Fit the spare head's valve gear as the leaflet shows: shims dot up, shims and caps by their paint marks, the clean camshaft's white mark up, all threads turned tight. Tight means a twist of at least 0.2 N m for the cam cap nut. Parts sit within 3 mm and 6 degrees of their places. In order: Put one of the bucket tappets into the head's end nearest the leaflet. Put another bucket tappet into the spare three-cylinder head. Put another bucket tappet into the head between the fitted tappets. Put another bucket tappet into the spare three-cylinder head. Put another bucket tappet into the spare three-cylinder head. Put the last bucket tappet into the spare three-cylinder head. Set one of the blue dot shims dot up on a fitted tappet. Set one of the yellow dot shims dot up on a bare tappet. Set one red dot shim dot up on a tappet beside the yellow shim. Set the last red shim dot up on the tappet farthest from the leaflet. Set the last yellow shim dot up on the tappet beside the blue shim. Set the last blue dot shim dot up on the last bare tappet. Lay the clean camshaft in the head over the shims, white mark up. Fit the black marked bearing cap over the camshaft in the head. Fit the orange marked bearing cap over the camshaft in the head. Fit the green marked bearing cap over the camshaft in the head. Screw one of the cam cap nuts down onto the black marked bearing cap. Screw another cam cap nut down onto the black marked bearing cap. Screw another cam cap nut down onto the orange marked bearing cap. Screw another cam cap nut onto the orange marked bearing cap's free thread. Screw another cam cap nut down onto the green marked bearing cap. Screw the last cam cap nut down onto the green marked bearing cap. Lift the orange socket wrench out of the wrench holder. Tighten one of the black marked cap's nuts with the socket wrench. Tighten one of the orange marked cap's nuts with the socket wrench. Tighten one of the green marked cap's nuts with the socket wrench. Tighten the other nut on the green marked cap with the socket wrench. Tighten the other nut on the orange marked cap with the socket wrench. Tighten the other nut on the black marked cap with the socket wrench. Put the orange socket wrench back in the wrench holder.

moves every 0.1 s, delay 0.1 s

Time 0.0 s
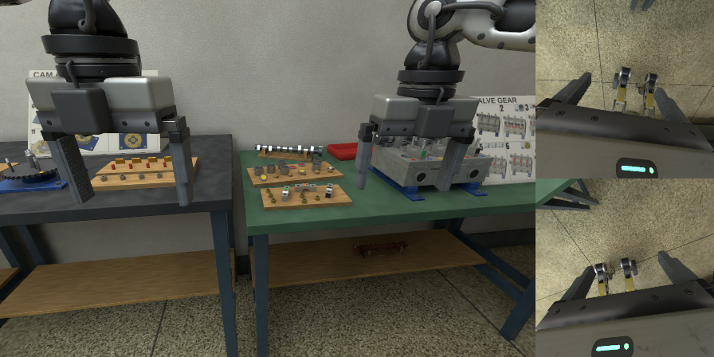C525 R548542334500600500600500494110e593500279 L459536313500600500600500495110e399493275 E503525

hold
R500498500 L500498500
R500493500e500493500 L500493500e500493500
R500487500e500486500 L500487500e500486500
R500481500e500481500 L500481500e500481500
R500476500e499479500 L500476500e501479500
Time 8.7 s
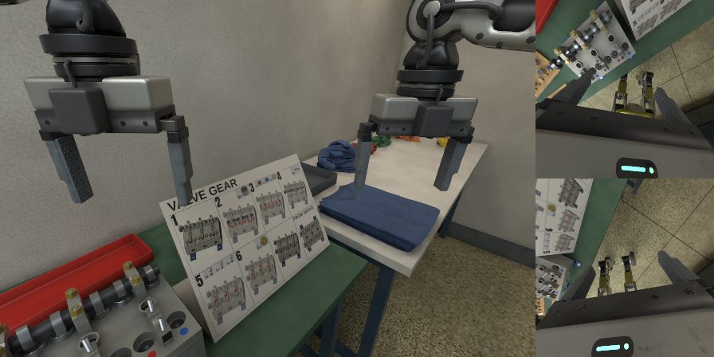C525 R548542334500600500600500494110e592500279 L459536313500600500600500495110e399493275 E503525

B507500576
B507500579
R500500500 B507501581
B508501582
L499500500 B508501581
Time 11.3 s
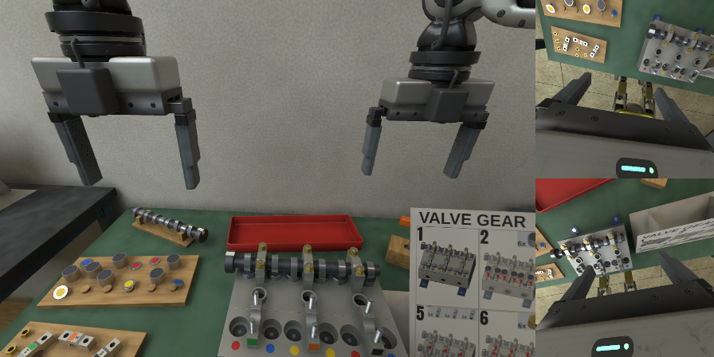C530 R552540332500600500600500491110e594498276 L462534315500600500600500491110e401492279 E505530

E538595
E530575
hold
hold
hold
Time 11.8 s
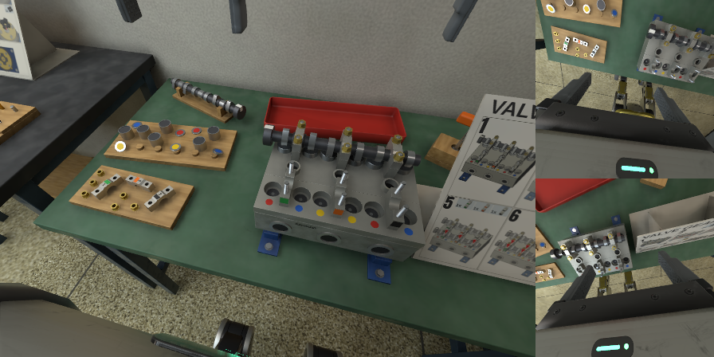C553 R567533326500600500597500475110e600491263 L476526323500600500597500475110e410484298 E514553

hold
hold
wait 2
L497510506499498500500
L494521513499496500500
L490532519498493501500
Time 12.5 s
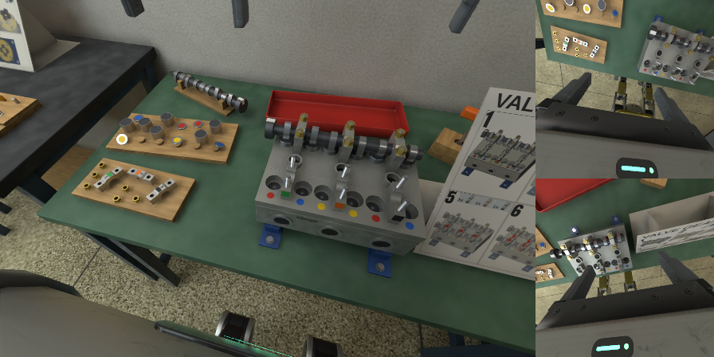C554 R567532326500600500597500475110e600491263 L476529325500600499597500477110e410485299 E514553

L488538522498492501500
L487541524497491500500e495516509
L487542525497491500460e496515508
L487541525498491500460
L488542524498491500460
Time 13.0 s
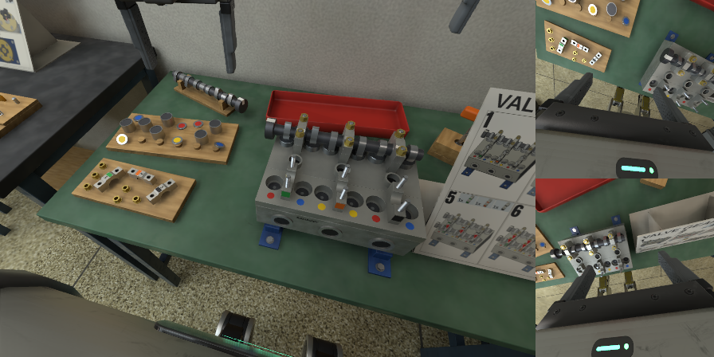C554 R567532326500600500597500475110e601491263 L469550337499600494600500492090e407493304 E514553

L488541524498491500471
L488541525498491500500
L487541525498492500500e504518511
L487541525498492500500e506515510
L488541524498491500500e507519511
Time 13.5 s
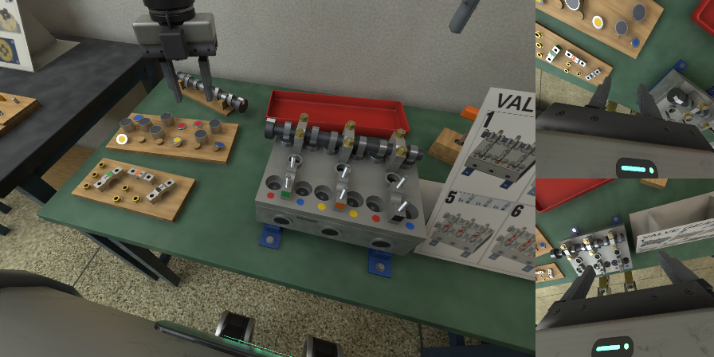C554 R568532326500600500597500475110e601491263 L463573350501599489600500508046e408504310 E514553

L489541524498491500500e506529513
L488541524498492499500
L488539523498492499500
L491531519499494500500
L494521513499496500500
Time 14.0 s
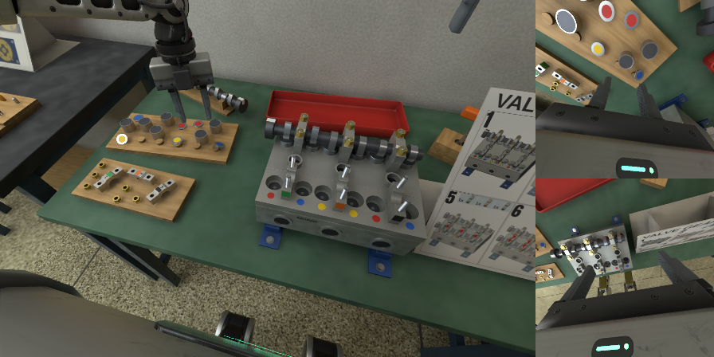C554 R567532326500600500597500475110e601491263 L456594363503599485597500524046e412517316 E514553

L497510507
L499503502
hold
hold
L500511500
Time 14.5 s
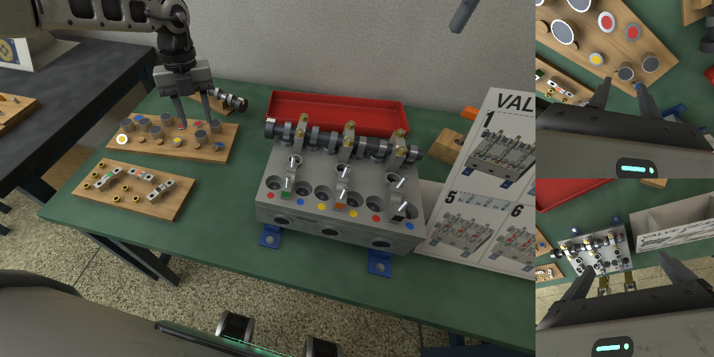C554 R568532326500600500597500475110e601491263 L455598366504599485596500526046e414521318 E514553

L500523500
L500526500
L500521500
L501512500501500500500
hold
